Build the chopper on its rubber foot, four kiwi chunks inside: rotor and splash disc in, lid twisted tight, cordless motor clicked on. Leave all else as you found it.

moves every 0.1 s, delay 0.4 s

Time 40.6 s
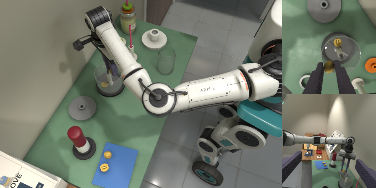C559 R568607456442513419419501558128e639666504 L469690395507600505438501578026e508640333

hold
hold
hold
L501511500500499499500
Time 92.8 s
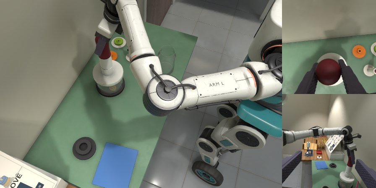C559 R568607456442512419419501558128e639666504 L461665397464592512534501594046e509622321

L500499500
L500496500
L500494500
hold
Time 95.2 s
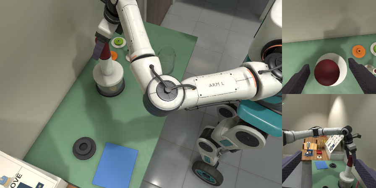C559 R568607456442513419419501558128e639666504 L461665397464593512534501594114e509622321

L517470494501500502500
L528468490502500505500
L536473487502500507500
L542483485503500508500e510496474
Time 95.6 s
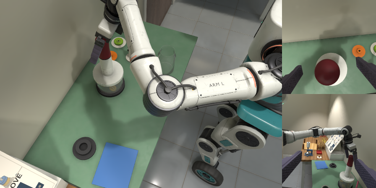C559 R568607456442513419419501558128e639666504 L461662397464593512534501594128e509621320

L538495486503500507500e511497474
L529506489502500505500e509501479
L517510494501500502500e505504488
L507506498e501504497
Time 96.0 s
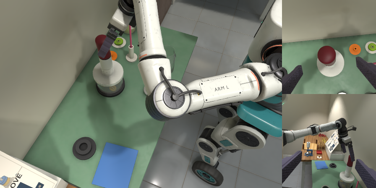C559 R568607456442512419419501558128e639666504 L474650393456589515534500594128e513618311

Le500502499
hold
L500500500500500500500
hold
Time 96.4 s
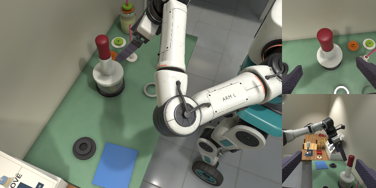C559 R568607456442512419419501558128e639666504 L485651388450585518534500594128e515619305

hold
hold
hold
hold
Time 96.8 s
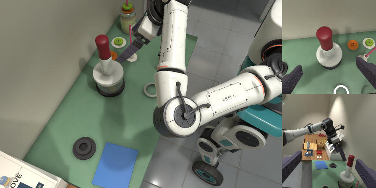C559 R568607456442513419419501558128e639666504 L485651388450585518534500594128e515619305

hold
hold
hold
hold
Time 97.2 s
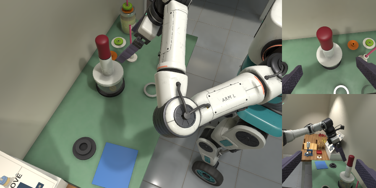C559 R568607456442513419419501558128e639666504 L485651388450585518534500594128e515619305

hold
hold
hold
hold
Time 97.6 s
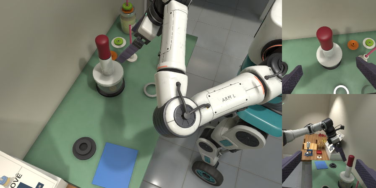C559 R568607456442513419419501558128e639666504 L485651388450585518534500594128e515619305

done
